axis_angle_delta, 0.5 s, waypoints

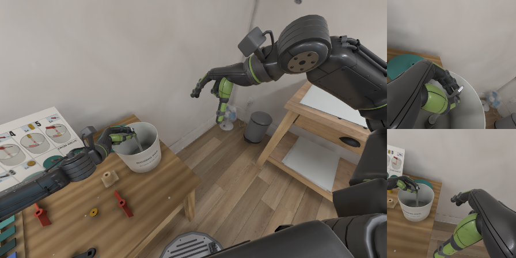R 394 -135 396, 0 39 -92, 95 28 12, 96, tips 15 -12 123, 24 105 124, 6 106 125, -10 40 66, -22 39 59. L 544 135 199, 43 -78 -46, -87 -49 1, 7, tips 15 -34 125, 24 -56 125, 7 -55 125, -10 -43 56, -22 -42 51. Base. Camera 101 -21 621, 68 -18 -71, -25 -97 0

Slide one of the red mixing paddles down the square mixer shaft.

right position: 0.0 0.0 0.0; thumb: 0.0 0.0 0.0; index: -0.1 0.0 0.0; ring: 0.0 0.0 0.0; little: 0.0 0.0 0.0
left position: 0.0 0.0 0.0; gripper: 2.5; thumb: 0.0 0.7 0.0; index: 0.0 -1.1 0.0; middle: 0.0 -1.2 0.0; ring: 0.0 0.2 0.7; little: 0.1 0.2 0.6
base: 0.0 0.0 0.0
